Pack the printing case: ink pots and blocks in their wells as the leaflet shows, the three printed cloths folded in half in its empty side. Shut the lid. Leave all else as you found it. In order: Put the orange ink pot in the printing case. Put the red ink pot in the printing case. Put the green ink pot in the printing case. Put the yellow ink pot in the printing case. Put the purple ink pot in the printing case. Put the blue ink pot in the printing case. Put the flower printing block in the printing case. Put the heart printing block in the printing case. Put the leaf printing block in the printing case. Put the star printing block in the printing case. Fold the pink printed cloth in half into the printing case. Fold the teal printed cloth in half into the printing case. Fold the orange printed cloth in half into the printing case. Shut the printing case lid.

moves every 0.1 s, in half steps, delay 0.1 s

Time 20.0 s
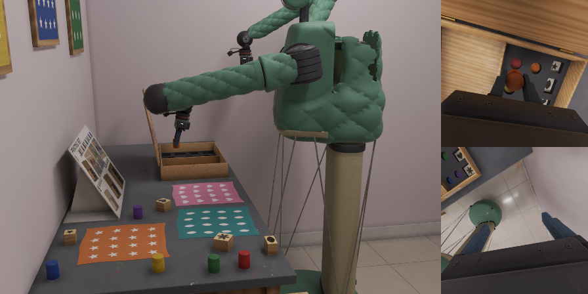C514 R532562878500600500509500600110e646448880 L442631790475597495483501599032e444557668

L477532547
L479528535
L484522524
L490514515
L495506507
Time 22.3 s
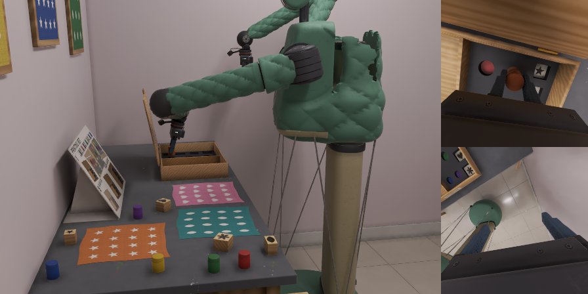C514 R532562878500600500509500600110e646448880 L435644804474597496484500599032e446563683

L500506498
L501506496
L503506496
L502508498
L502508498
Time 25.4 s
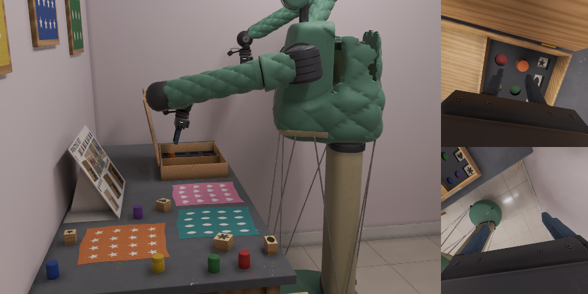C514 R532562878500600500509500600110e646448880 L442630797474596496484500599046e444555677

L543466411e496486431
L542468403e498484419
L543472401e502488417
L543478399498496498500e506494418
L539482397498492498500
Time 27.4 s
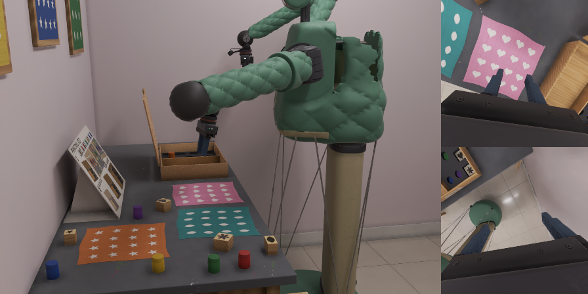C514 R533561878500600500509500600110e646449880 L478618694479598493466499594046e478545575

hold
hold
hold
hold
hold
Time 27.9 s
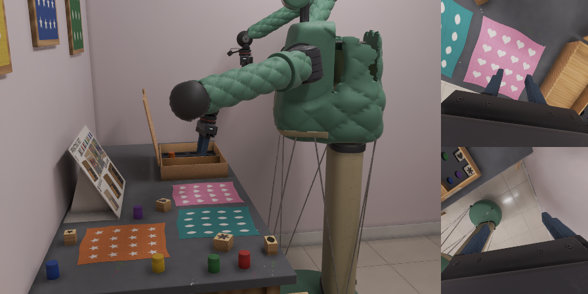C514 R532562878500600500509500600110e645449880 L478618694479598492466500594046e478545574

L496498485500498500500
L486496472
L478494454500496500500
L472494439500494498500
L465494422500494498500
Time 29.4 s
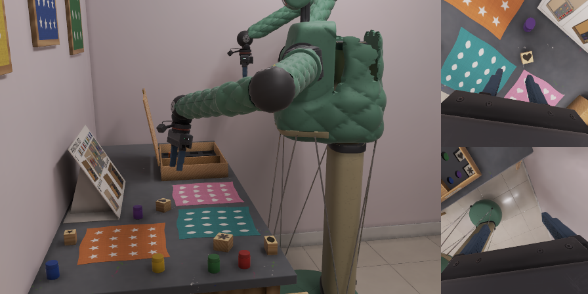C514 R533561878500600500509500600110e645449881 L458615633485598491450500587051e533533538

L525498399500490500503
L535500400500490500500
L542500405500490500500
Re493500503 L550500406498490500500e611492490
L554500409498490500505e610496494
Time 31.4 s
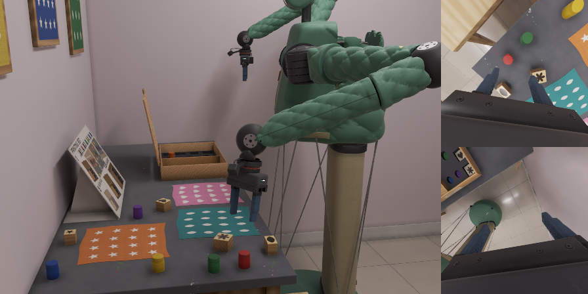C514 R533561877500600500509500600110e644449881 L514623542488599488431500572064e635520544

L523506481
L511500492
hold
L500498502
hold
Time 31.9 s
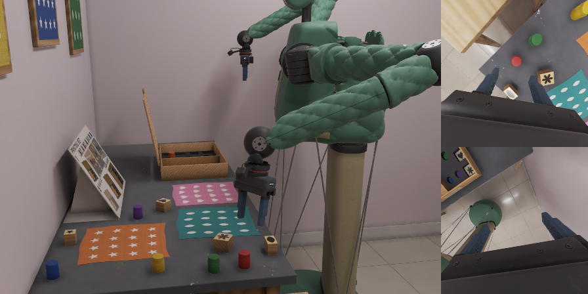C514 R533561877500600500509500600110e644449881 L518624538488599488431500572064e639518546

hold
hold
L499496504
L499496506
L499498504
hold
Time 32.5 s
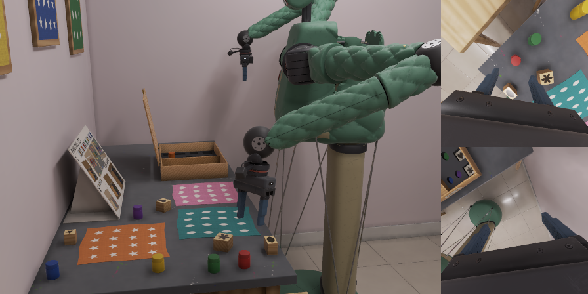C514 R533561877500600500509500600110e644449881 L518624538488599488431500572064e639518546

hold
L498510500
L496526499
L494542497500498500500e479516489
L493554495e474522486
L491558495e470514484
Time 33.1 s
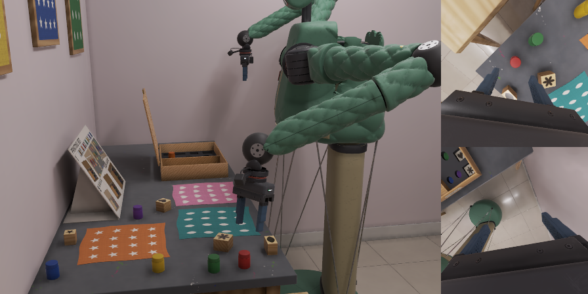C514 R533561878500600500509500600110e644449881 L517630538488599488430500572064e636520545

L491558495500500502497e468514485
Re500502500 L493552495e469514487
L495542495e473510488
L496532497e475508490
Re500502500 L498530500e481512491
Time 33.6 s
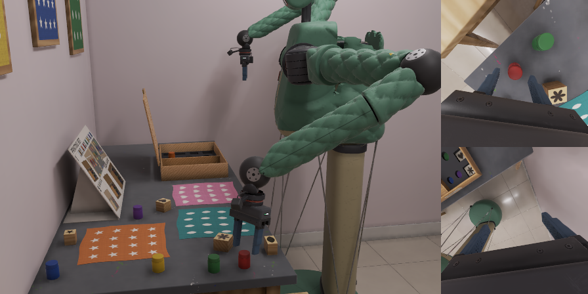C514 R532561877500600500509500600110e644449881 L514645536487598488430499571061e627524541

L498518498e489506494
Re498494502 L500512500e487502494
L500508502e494502497
hold
hold
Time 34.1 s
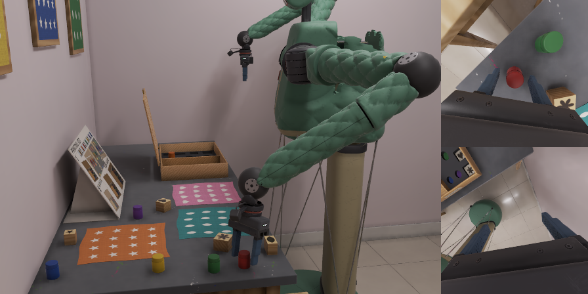C514 R533562877500600500509500600110e644449882 L514652535487598488430499572061e624526539

L502498500498500500463
hold
L502496502
hold
hold
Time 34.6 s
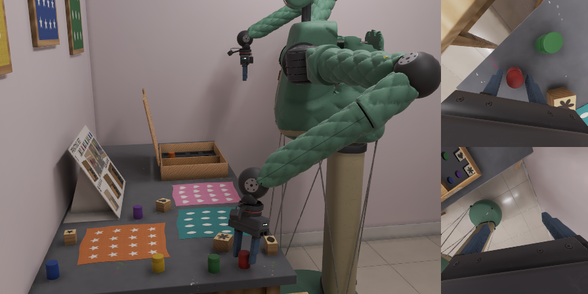C514 R533561877500600500509500600110e644449881 L514651535487598487430500571037e624525539

hold
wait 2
L502482502
L503464505
L507446509e529488512
L504432515e536490515
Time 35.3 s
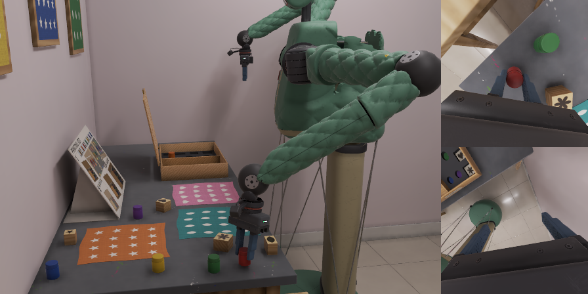C514 R532561877500600500509500600110e644449881 L514648536487598487430500572032e625524540

L494418525e530492514
Re500500500 L484414540e517488509
L467430562500504498500e490498497
Re498494502 L453452576500506500500e466502485
L444478583502508500500e445512478
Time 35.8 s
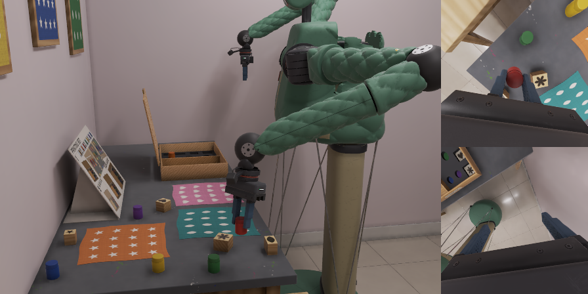C514 R533561878500600500509500600110e645449881 L510628545487598487431500572032e631521542

L437488586502508500500e425512473
Re500502500 L437496588500506500500e415516470
L439492586500506500500e415518474
L437490586502506500500e409512475
L439494588502506500500e400516477
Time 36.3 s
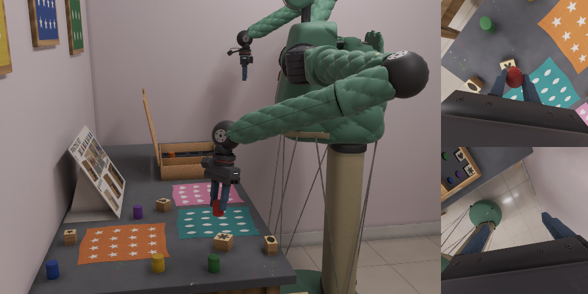C514 R532561877500600500509500600110e644449881 L494624568487598488436500576032e612525535

L439492588500506500500e396516481
L441492586500506500500e393514486
L443492587500506500500
L445492587500506502500
L447494589500508500500
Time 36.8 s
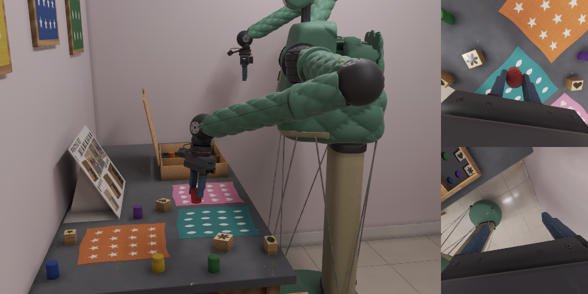C514 R532561877500600500509500600110e644449881 L476623592486599490440500580032e582529531

L448494594502508500500
L452492592502506500500
L456492597500506502500
L460494597500506500500
L462494598500506500500e378508531
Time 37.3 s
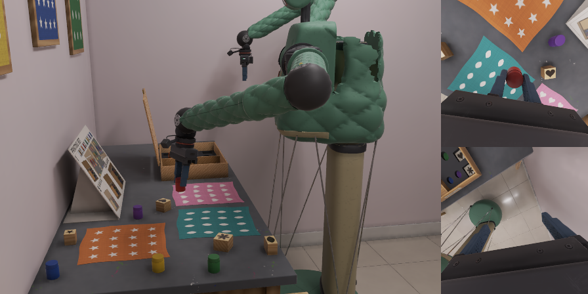C514 R532561878500600500509500600110e645449881 L462623617486599491445500584032e551532533

L465496600500508500500e377502537
L470494599502508502500
L473494599502508500500
L477496600500510500500
L481498604500510500500
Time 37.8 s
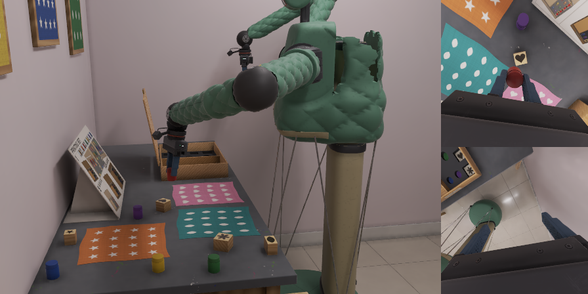C514 R532561878500600500509500600110e645449881 L452622644485599492451500587032e520533543

L485498605500510500500e391510567
L489498603500510500500e397504568
L491498606502510502500
L495498604502510500500
L499496605502510500500
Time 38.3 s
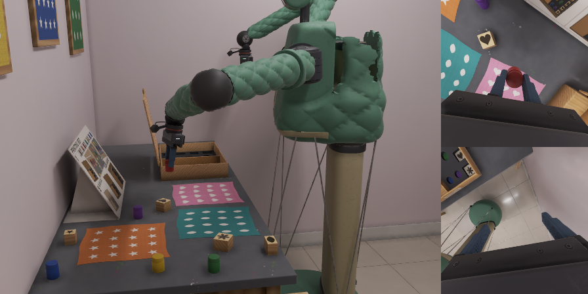C514 R532562878500600500509500600110e645449880 L448622673484598493460500591032e492536560

L501498601500508500500e415508585
L501500603500508500500
L501500603502510500500
L501500603502510500500
L501498601500510502500
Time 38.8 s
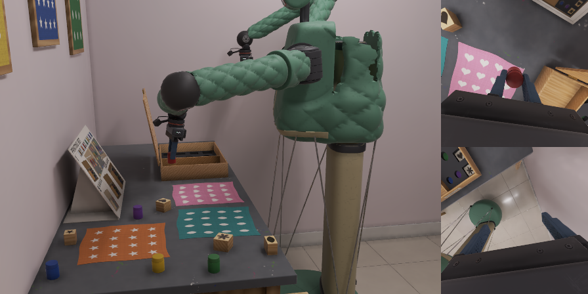C514 R532562878500600500509500600110e645449880 L447623702484599495468500595032e469539583

L501498601500508502500e439510602
L503498604502508500500e445510601
L501498603502510500500e451512600
L501500601502510500500e457512603
L500500601502510500500
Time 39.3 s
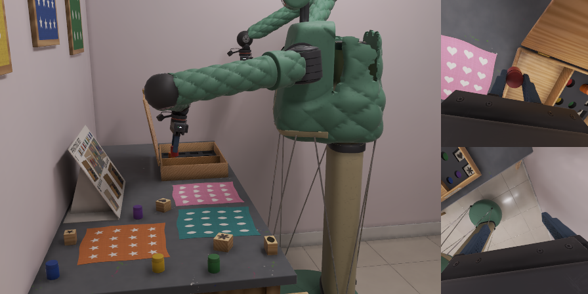C514 R532562878500600500509500600110e646449880 L447623732483599496476500597032e453543611

L498502601500510500500
L493504602500510500500
L489506602
L485508601502502502500
L477512600
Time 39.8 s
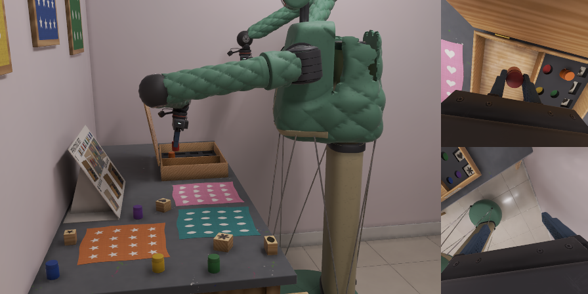C514 R532562878500600500509500600110e646448880 L445625760484599497484500599032e445546638

L472516595
L474520579
L479528564
L486536540
L495540520
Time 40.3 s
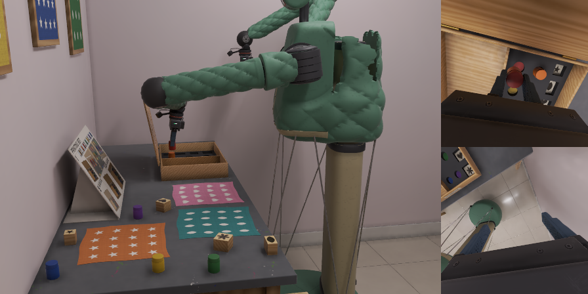C514 R532562878500600500509500600110e646448880 L438631785483599497484500599032e443551662

L499534506
L500524500
L500512498
hold
hold
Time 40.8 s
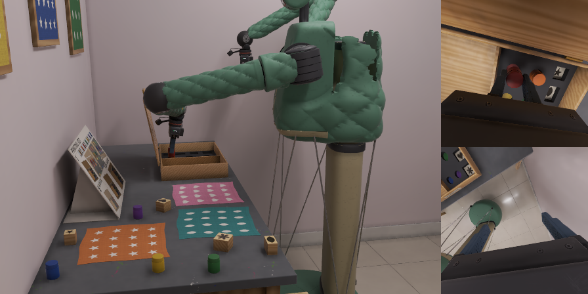C514 R533562878500600500509500600110e646448880 L437640788483598498484500599032e443555666

hold
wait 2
L503496494
L503496492
hold
hold
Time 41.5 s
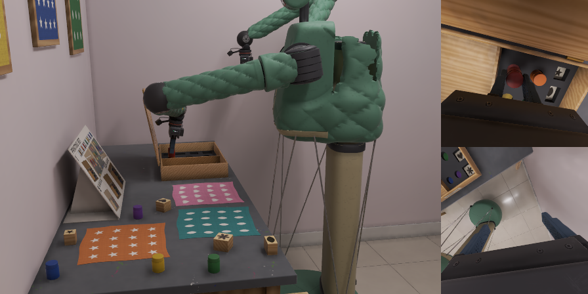C514 R532562878500600500509500600110e646448880 L437640787483598498484500599032e443555666

hold
L502500498
L504504499
L504508501
L502508500
L502508498
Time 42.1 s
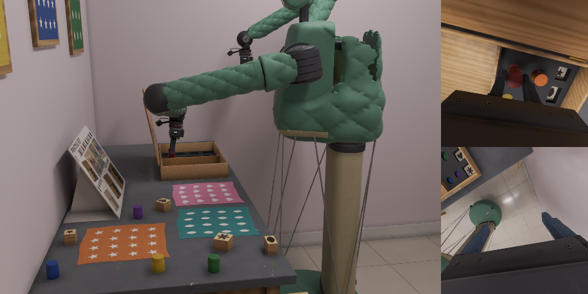C514 R532562878500600500509500600110e646448880 L438641787483598498484500599032e444556666

L502508498
L502508498
L502506498
L500506498
L500508498
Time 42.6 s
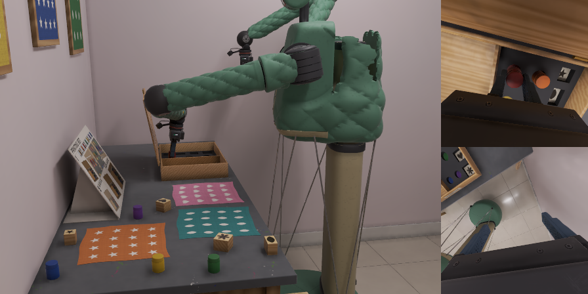C514 R532562878500600500509500600110e646448880 L438644788483598498484500599032e444558666

L503508496
L503508496
L502506498
L502508498
L500508498
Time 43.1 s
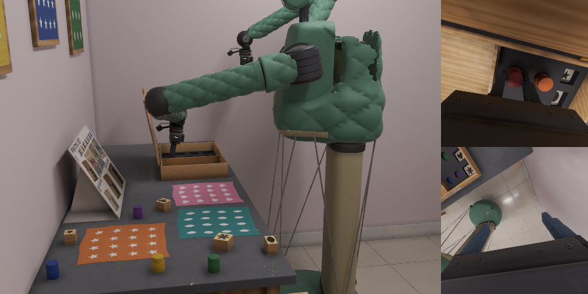C514 R532562878500600500509500600110e646448880 L438647787483598498484500599032e444559667

L500506498
L502504498
L502502498
L502500498
hold
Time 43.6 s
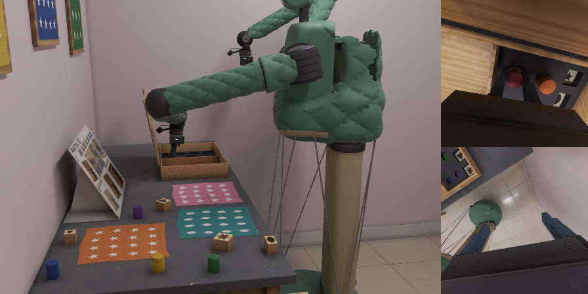C514 R532562878500600500509500600110e646448880 L438649788483598498484500599032e445561667

hold
L502498498500500500512
hold
hold
hold
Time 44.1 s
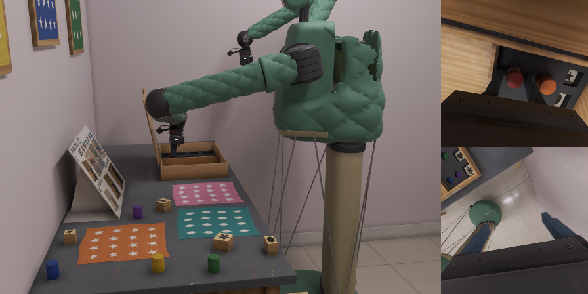C514 R532562878500600500509500600110e646448880 L438650788483598498484500599044e445561667

L500496498
L500484498
L502470498
L504454499
L508440499
L516434500
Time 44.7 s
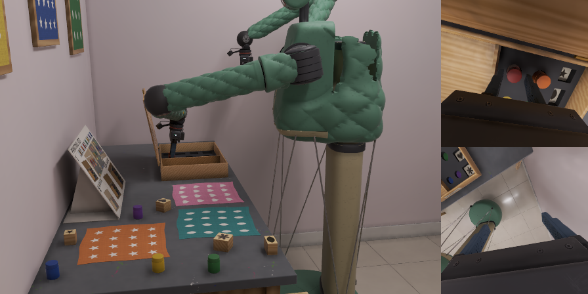C514 R532562878500600500509500600110e646448880 L438643788483598498484500599044e444558666

L522436501
L516458500
L508482499
hold
hold
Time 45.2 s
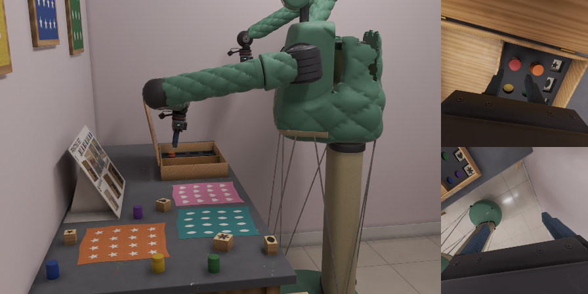C514 R533562878500600500509500600110e646448880 L441632788483598498484500599044e443552666

L506494485
L513486467
L517480450
L521476436
L528472419
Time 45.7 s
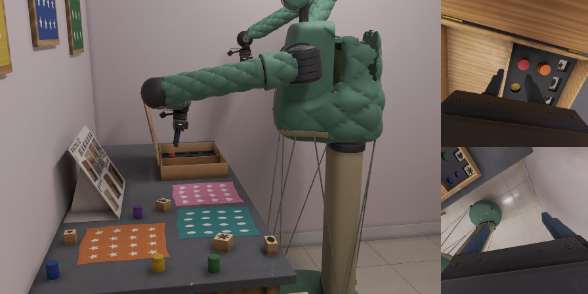C514 R532562878500600500509500600110e646448880 L444629780483598498484500599044e443550660

L530470405
L527470397
L521472396
L517478393498496498500
L512482393498492498500
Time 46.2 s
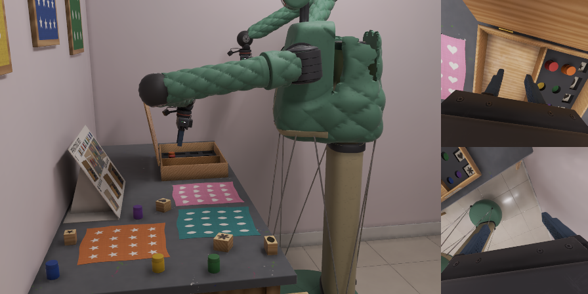C514 R533562878500600500509500600110e646448880 L451622754483598498484499599044e445544635

L506486392500490500500
L502488391500490500500
L498492391498492500500
L493494392498492500500e546486404
L494494390500490500500e555486403
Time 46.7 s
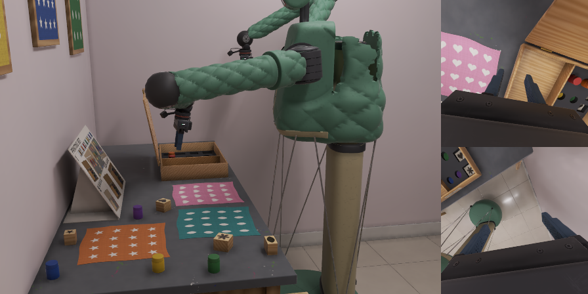C514 R533562878500600500509500600110e646449880 L451619724483598496476500597044e455541606

L494494390500490500500e558484405
L494496388500490500500
L494496390500490500500
L493492392498492500500
L495494392498492500500
